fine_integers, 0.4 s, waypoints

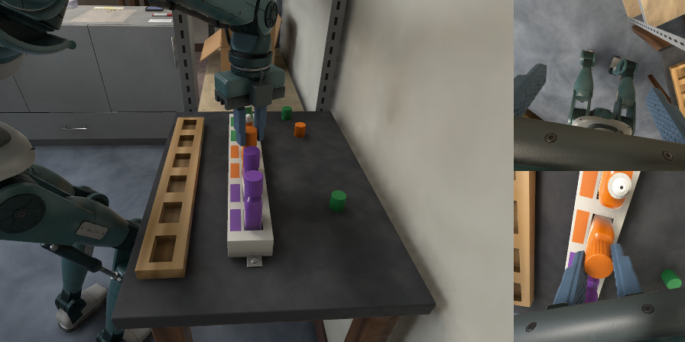R 216 -503 121, 0 0 -100, 90 -43 0, 27. L 398 124 439, 0 0 -100, 0 -100 0, 110. Base. Camera -197 -791 420, 67 44 -60, 56 -83 3
21598,-50322,12100,26514,16801,-28,2651,39805,12351,43922,31413,17,11,11000,0,0,0

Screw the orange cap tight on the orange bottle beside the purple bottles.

21545,-50208,12088,30840,5747,-38,1757,39783,12378,43919,31410,17,12,11000,-2,-1,-1
